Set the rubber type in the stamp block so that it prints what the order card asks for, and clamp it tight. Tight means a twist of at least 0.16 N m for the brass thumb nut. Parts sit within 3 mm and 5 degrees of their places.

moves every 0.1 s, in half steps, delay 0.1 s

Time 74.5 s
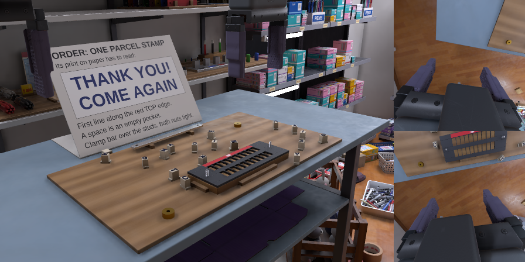C520 R526530405500600500574500568094e590432386 L446525343500600500574500568094e448499257

hold
R490504486502502502500 L500504492500498500500
R477510463501506506500 L496512477500494500500
R458518435502508511500 L494522456500490500500
R440524411505512515500 L493532440500488500500
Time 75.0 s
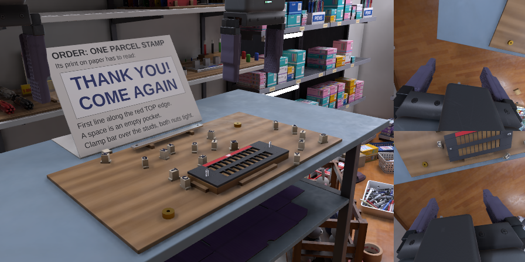C520 R522532400497600501576502565094e590433386 L446527339500600500571500570094e448500255

R432528397504514519500 L491536431500486500500
R429528395502514519500 L491538429500486500500
R428526397502516519500 L491538433500486500500
R429526395502516521500 L491536433500484500500
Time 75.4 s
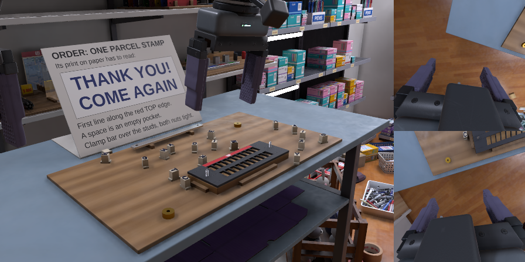C520 R507538378484599505581510557094e587440386 L444535324500600500564500577094e448502239

R431526395502514521500e462556497 L491536431500484500500
R431526395502514519500 L491536431498486500500
R430526397502514519500 L491536431498486500500
R431526395500512520500 L491536431500484500500
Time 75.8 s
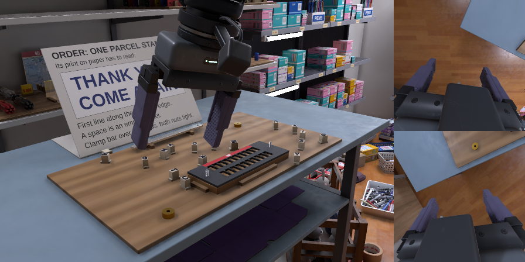C520 R491544354470595510585522548094e578453385 L442542309500600500554500584094e449503223

R442522409501510518500e466562473 L493532440500486500500
R456516434499510514500e471542480 L494524456500490502500
R472510464500506508500 L496514477
L500506492500498500500
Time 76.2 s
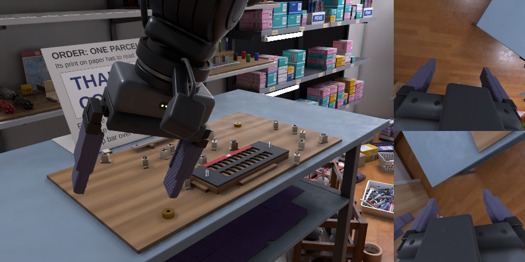C520 R479548336461591512586532540094e570467380 L440549297500600500546500589094e451500209

hold
hold
hold
hold
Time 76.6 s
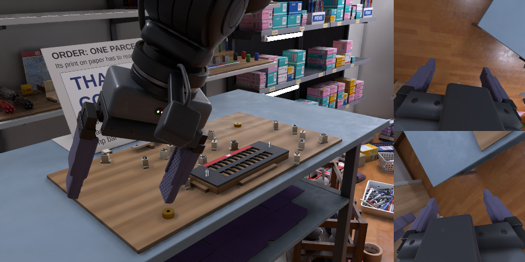C520 R479548336460591513586532541094e569469379 L441549297500600500546500589094e452500208

hold
R498500500e520514481
Re536528462
Re541528457 L500500498
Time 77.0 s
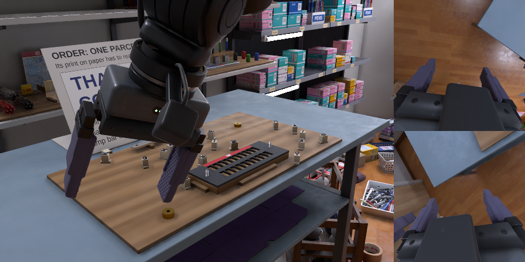C520 R478548336460591513586532541094e571470377 L440549297500600500546500589094e452500208

Re537528454
Re536526452
Re534526450
Re533524447
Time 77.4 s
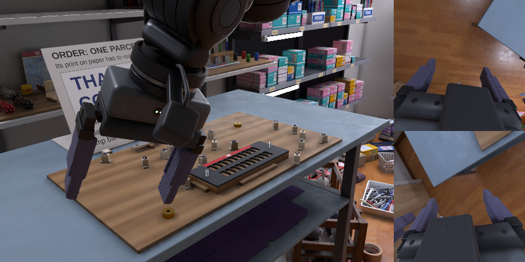C520 R479548336460591512586532541094e579476367 L440549297500600500546500589094e452500208

Re531524445
Re528524440
Re526524438
Re523522433
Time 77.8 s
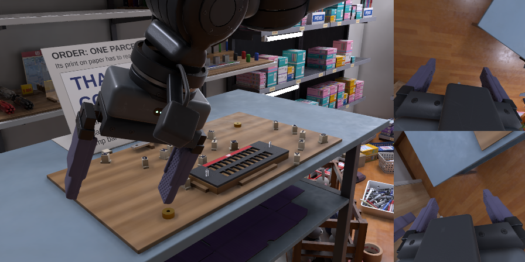C520 R479549336460591512586532541094e585482354 L440549297500600500546500589094e452500208

Re520522428
Re516520428
Re512518425
Re507516422
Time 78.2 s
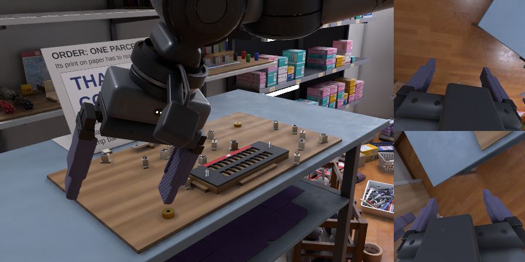C520 R479549336460591512585532541094e590487338 L440549297500600500546500589094e452500208

Re503514421
Re500508437
hold
hold
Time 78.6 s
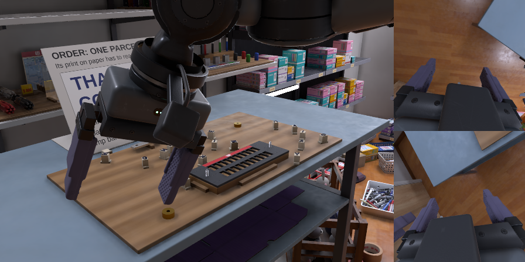C520 R479548335460591512586532541094e590490321 L440549297500600500546500589094e452500208

hold
R502500498496500489500
R504502499492500476500
R507504497488500465500
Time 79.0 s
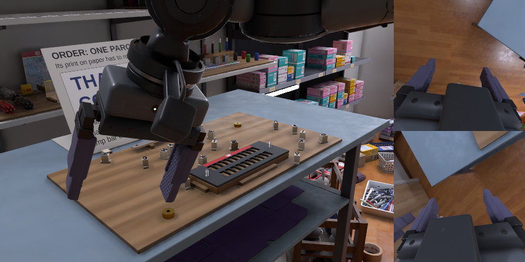C520 R479548336465593511587528540094e589491318 L441549297500600500546500589094e452500208

R513504498486500457500
R511502496488500459500
R509500498490500466500
R508498502494500478500
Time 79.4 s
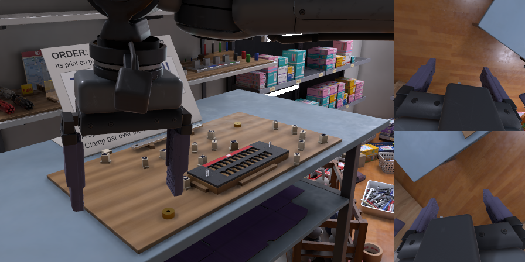C520 R481549335493600502592506539094e569498299 L440549297500600500546500589094e452500208

hold
R500500498
hold
hold
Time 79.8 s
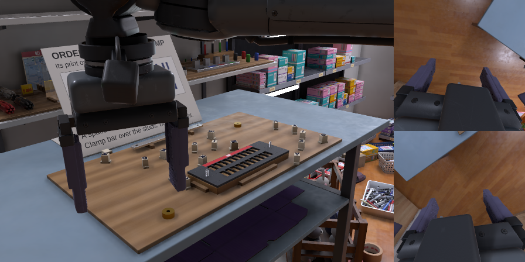C520 R482549335499600500592501539094e563499299 L441549297500600500546500589094e452500208

B501498500
B503492500
B507485501
B510478501
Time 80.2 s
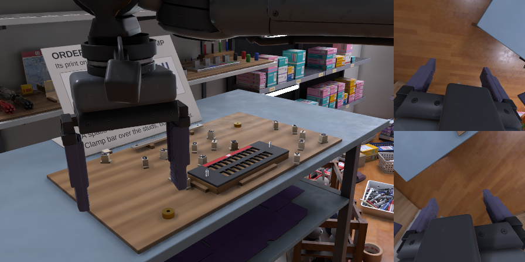C520 R482549337499600500592501539094e564499300 L441549298500600500546500589094e453500209

B513471501
B515464501
B518459501
B520454501
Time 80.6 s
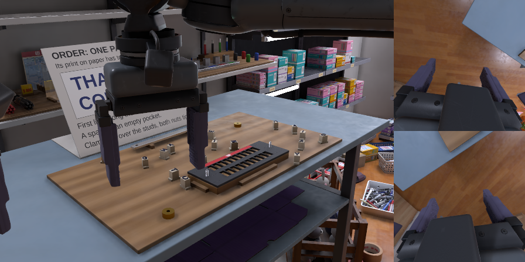C520 R488549351499600500592501539094e569499313 L447549312500600500546500589094e458500221

B522449502
B524445502
B526442502
B527440502
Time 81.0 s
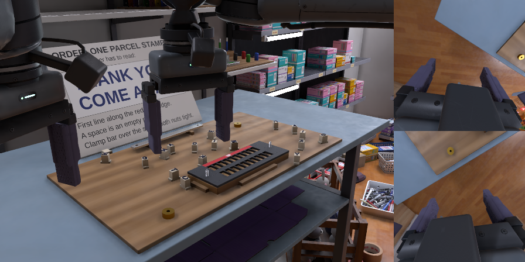C520 R498549374499600500592501540094e579499335 L457549335500600500545500589094e468500244

B527438502
B528436502
B528436502
B528437502
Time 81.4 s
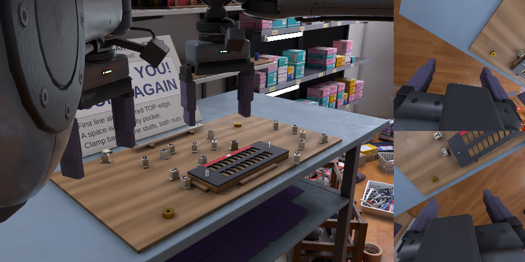C520 R510549402499600500592501540094e590499364 L469549363500600500544500590094e480500271

B527439501
B526440501
B524443502
B523447502
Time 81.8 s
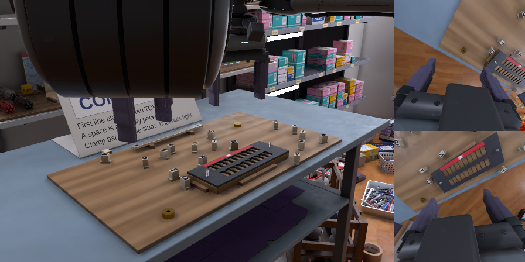C520 R521549429499600500591501541094e602499392 L480549390500600500544500590094e492500299

B522452502
B519457501
B516462501
B514468501
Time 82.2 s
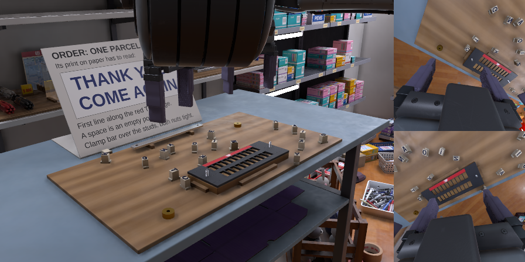C520 R529549451499600500591501541094e611499414 L489549411500600500544500590094e502500321

B512474501
B509481501
B505488500
hold
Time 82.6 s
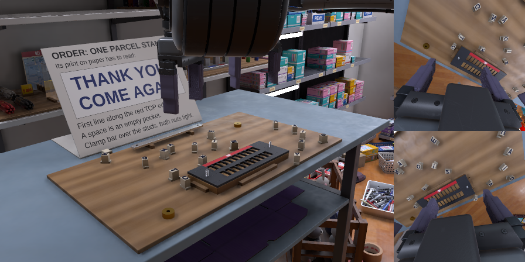C520 R533549461499600500591501541094e616499426 L493549422500600500543500590094e507500333

hold
hold
hold
hold
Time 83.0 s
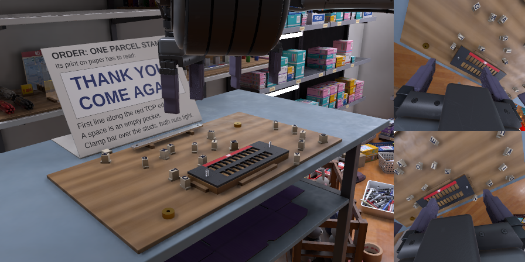C520 R533549461499600500591501541094e616499427 L493549422500600500543500590094e507500334

hold
hold
R500504500 L500504500
R500516500e500516500 L500516500e500516500
R500532500e500534500 L500532500e500534500
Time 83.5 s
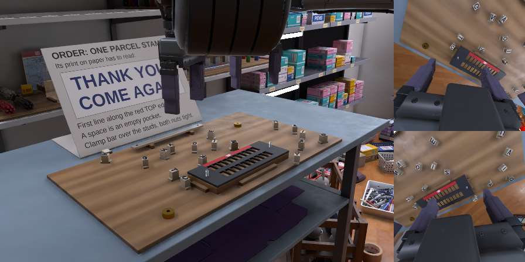C520 R534550461499600500591501541094e616499428 L493550422500600500544500590094e507500334

R500544500e500542500 L500544500e500542500
R500550500e501540504 L500550500e504540501
R500546500e503540505 L500548500e504540501
R500540500e500540500 L500540500e500540500
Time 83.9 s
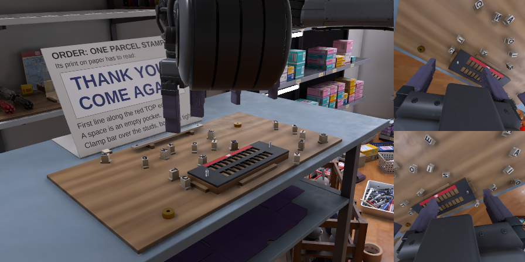C520 R534560461499600500591500541094e617508428 L493560422500600500543500590094e508508334

R500532500e497540495 L500532500e496540499
R500518500e497532493 L500518500e494532499
hold
hold
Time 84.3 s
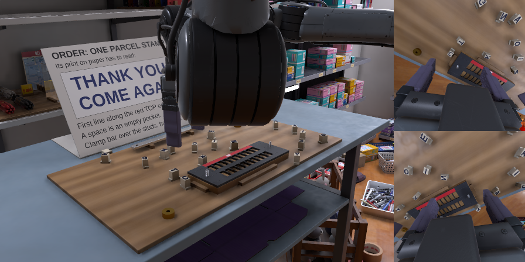C520 R534566461499600500591501541094e616516427 L494566422500600500543500590094e507516334

hold
hold
R502502500500498500460 L500502502500504500460
R518510499500488500460 L495506515500522500460
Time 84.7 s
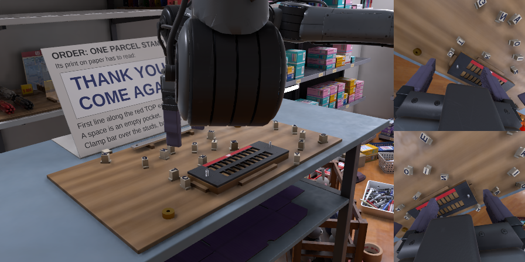C520 R534565461499600500591501541094e616516427 L493566422500600500544500590094e507516334

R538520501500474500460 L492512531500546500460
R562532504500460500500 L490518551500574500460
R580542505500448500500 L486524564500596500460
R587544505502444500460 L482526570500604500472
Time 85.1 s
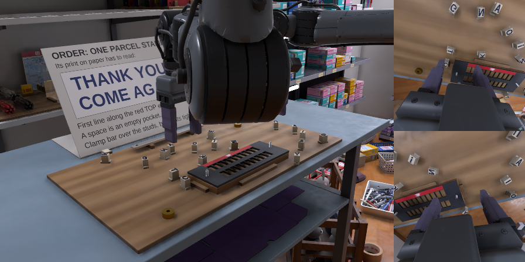C520 R544571462499600500578501562076e623514424 L491569431500600500578500563054e510518340

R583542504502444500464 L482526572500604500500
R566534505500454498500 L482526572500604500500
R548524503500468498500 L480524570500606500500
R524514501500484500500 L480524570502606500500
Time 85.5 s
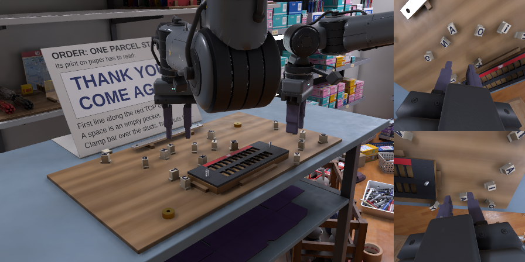C520 R560579463500600500550500587033e636508423 L487575446500600499599500486032e510520357

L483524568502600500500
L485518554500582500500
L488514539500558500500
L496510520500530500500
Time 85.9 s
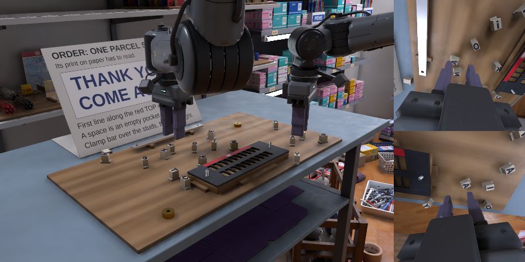C520 R562580463499600500546500589033e639507424 L484580460500600500567500426032e505518372

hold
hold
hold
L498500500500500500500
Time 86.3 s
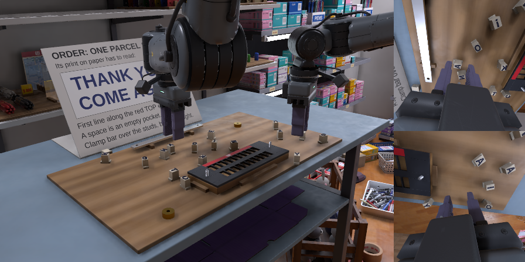C520 R562580463500600500546500589033e638507424 L484580461500600500561500421032e503517375

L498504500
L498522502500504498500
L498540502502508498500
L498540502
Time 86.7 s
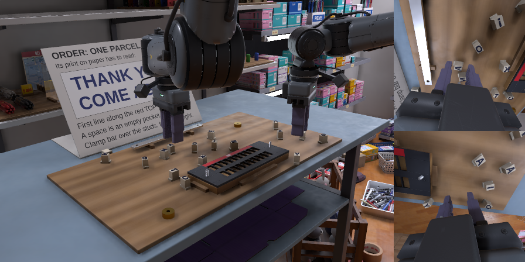C520 R562580463500600500546500589033e638507424 L483584462500600500559500420032e502517376

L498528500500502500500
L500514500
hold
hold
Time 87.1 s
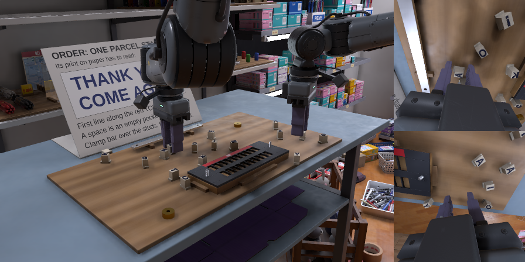C520 R562580463500600500546500589033e638507424 L483589462500600500558500418032e500517376

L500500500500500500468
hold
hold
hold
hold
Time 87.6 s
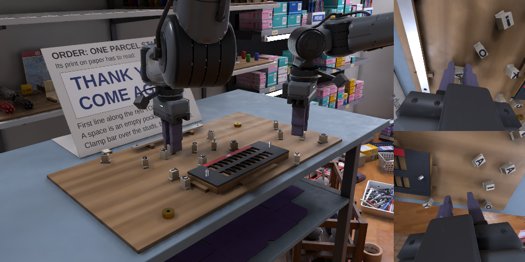C520 R562580463500600500546500589033e638507424 L483589462500600500558500418016e500517376

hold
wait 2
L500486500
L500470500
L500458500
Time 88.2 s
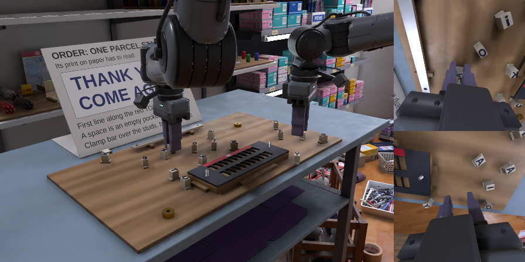C520 R562580463500600500546500589033e638507424 L483588462500600500558500418015e500517376

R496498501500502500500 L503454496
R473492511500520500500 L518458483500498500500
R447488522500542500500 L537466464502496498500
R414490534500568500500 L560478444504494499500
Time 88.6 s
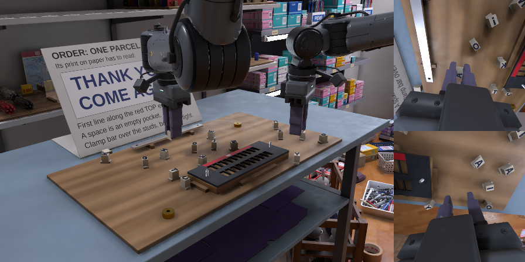C520 R560580464500600500552500586033e636508423 L485578460500600501558500419015e505518374

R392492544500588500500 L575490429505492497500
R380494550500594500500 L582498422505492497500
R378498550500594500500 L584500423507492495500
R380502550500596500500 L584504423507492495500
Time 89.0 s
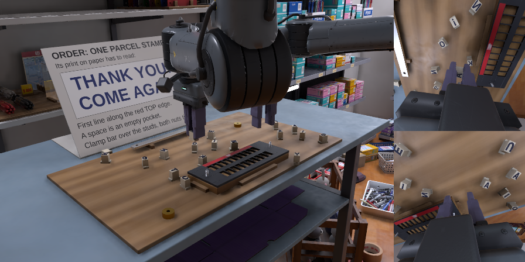C520 R538578473500600500592500540033e616517430 L500575446502600505563503422015e515519356

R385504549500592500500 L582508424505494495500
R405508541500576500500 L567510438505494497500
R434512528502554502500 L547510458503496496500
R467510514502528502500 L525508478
